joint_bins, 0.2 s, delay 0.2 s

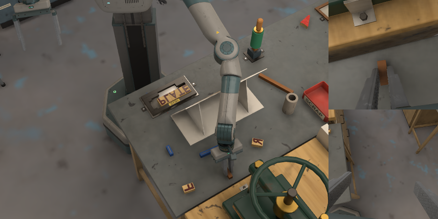R joints -8 129 34 135 -75 56 -124, 489 -277 1400, 52 9 -85, 17 -98 0, 128. L joints 69 34 -92 42 -101 56 -142, 790 467 880, 22 11 -97, 43 -90 0, 17. Torso joints 883. Base. Camera 1621 287 2682, -54 -5 -84, -2 100 -5

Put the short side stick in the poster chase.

128 128 128 128 128 128 128 255 133 134 127 141 126 133 135 0 128 128 128 128
